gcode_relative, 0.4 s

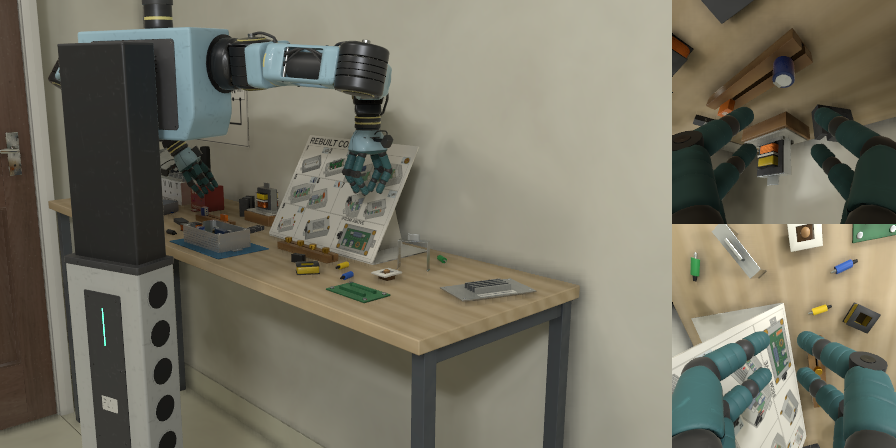R 303 -377 181, 0 0 -100, -87 49 0, 22, tips 19 -19 131, 19 19 131, -19 19 131, -19 -19 131. L 515 276 98, 27 -48 -83, 87 49 0, 50, tips 19 33 131, 19 -33 131, -19 -33 131, -19 33 131. Base. Camera -1197 -1167 461, 84 49 -21, 50 -86 -1

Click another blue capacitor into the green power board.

T1 G91 G1 X0.0 Y0.0 Z0.0 A0.0 B0.0 C0.0 S21.5
T2 G91 G1 X0.3 Y-1.1 Z-6.2 A0.0 B0.0 C0.0 S40.2
T2 M100 (thumb) 0.0 -4.8 0.0
T2 M100 (index) 0.0 4.8 0.0
T2 M100 (middle) 0.0 5.2 0.1
T2 M100 (ring) 0.0 -5.2 0.1
